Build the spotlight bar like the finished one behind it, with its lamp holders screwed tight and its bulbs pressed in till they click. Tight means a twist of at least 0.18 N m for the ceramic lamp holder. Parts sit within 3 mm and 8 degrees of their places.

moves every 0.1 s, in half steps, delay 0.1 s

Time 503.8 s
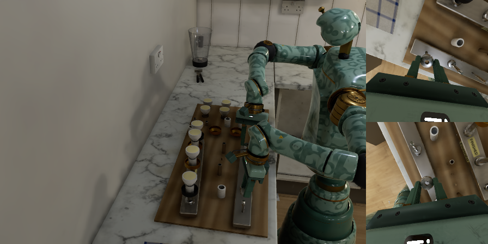C530 R559692530490595471407501536032e583630616 L546697475483599501499499600033e616645435

R501518501 L499522501499502501500
R501534501 L494544503
R500534500 L494540503499502501500
R499524501 L499526501
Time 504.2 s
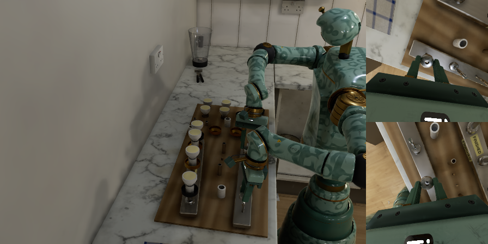C530 R559696530490595471407501536032e582632616 L545703476483598500500499600033e615646435

R501518501 L501516501
R501512501 L503512500
hold
R500504500501500499500 L500502500
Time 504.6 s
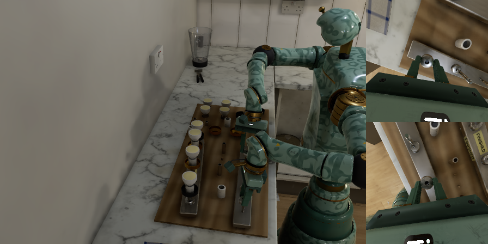C530 R559700530490595471407501536031e582635616 L545707476482598500500500600033e615646435

R500500500
hold
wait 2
R500512500 L500512500
R499528499 L500526500
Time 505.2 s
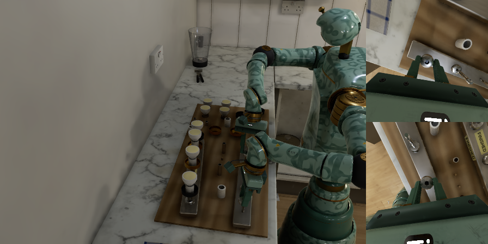C530 R559700530491595472407502536031e582635616 L545707476482598500500500600033e615646435

R499540499 L500534500
R497546500e500520497 L500538500
R497550500 L500532500
R497548500 L500524500
